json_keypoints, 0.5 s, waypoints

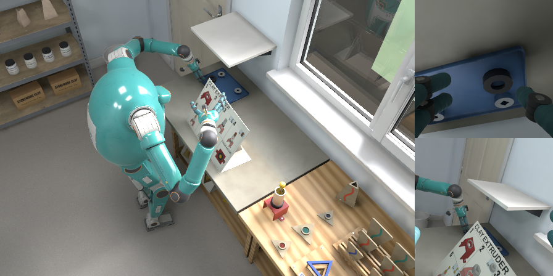R 306 -237 445, 37 92 -7, 89 -34 29, 126, tips 0 -75 146, 12 74 147, -12 74 147. L 479 297 101, 44 3 -90, 12 99 9, 65, tips 0 41 146, 12 -41 147, -12 -40 147. Base. Camera -163 -1346 1665, 24 58 -78, 93 -38 1
{"right": {"points": [261.0, -348.5, 454.1, 240.4, -212.8, 423.9, 371.1, -262.1, 466.9], "thumb": [0.0, -74.9, 145.6], "index": [11.5, 73.6, 146.7], "middle": [-11.5, 73.6, 146.7]}, "left": {"points": [426.6, 293.6, 209.4, 484.0, 338.7, 105.2, 473.7, 255.0, 97.7], "thumb": [0.0, 41.4, 145.6], "index": [11.5, -40.7, 146.6], "middle": [-11.5, -40.1, 146.8]}, "base": [0.0, 0.0, 0.000]}

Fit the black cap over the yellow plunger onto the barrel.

{"right": {"points": [261.1, -348.8, 454.1, 240.5, -213.2, 423.9, 371.1, -262.4, 466.9]}, "left": {"points": [529.3, 313.3, 165.2, 538.1, 353.2, 44.5, 582.0, 280.7, 53.9], "thumb": [0.0, 41.7, 145.6], "index": [11.5, -41.0, 146.6], "middle": [-11.5, -40.2, 146.8]}, "base": [0.0, -0.1, 0.000]}
